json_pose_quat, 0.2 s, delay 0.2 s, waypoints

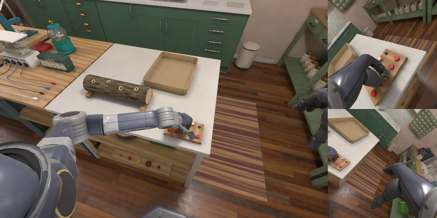R 402 -259 364, 0 0 -100, 100 0 0, 96, tips 15 -12 123, 21 106 124, 4 106 125, -13 107 122, -28 104 102. L 505 34 42, 0 -1 -100, -89 46 0, 3, tips 15 -37 124, 24 -55 125, 6 -56 125, -10 -40 64, -21 -39 57. Camera 108 20 669, 62 18 -77, 27 -96 0
{"right": {"position": [0.402, -0.259, 0.364], "rotation": [0.001, -0.707, -0.707, 0.001], "gripper": 0.096, "thumb": [0.015, -0.012, 0.123], "index": [0.021, 0.106, 0.124], "middle": [0.004, 0.106, 0.125], "ring": [-0.013, 0.107, 0.122], "little": [-0.028, 0.104, 0.102]}, "left": {"position": [0.505, 0.034, 0.042], "rotation": [0.001, 0.519, -0.855, 0.003], "gripper": 0.003, "thumb": [0.015, -0.037, 0.124], "index": [0.024, -0.055, 0.125], "middle": [0.006, -0.056, 0.125], "ring": [-0.010, -0.040, 0.064], "little": [-0.021, -0.039, 0.057]}}

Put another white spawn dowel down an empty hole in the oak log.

{"right": {"rotation": [0.000, -0.707, -0.707, 0.000]}, "left": {"position": [0.509, 0.050, 0.081], "gripper": 0.000, "thumb": [0.017, -0.052, 0.119], "index": [0.023, -0.047, 0.122], "middle": [0.006, -0.049, 0.122], "ring": [-0.010, -0.040, 0.061], "little": [-0.021, -0.039, 0.054]}}
